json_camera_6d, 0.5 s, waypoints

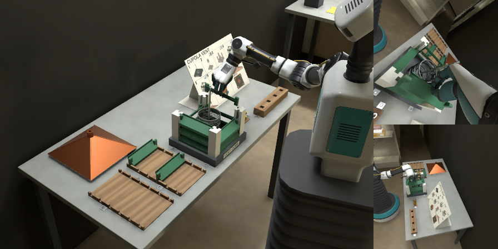R 151 -145 1906, -17 67 72, -63 48 -60, 0, tips 14 40 124, 23 53 126, 6 53 125, -10 43 56, -22 42 51. Base. Camera 1222, 1 -81 -58
{"arm": {"position": [0.151, -0.145, 1.906], "rotation": [0.755, 0.559, -0.343, -0.634, 0.485, -0.603], "gripper": 0.000, "thumb": [0.014, 0.040, 0.124], "index": [0.023, 0.053, 0.126], "middle": [0.006, 0.053, 0.125], "ring": [-0.010, 0.043, 0.056], "little": [-0.022, 0.042, 0.051]}, "base": [0.000, 0.000, 0.000]}

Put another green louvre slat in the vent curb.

{"arm": {"position": [0.155, -0.142, 1.909], "rotation": [0.745, 0.564, -0.356, -0.641, 0.456, -0.617], "gripper": 0.000, "thumb": [0.016, 0.050, 0.120], "index": [0.022, 0.047, 0.123], "middle": [0.006, 0.049, 0.123], "ring": [-0.010, 0.043, 0.056], "little": [-0.022, 0.042, 0.051]}, "base": [0.001, 0.000, 0.000]}
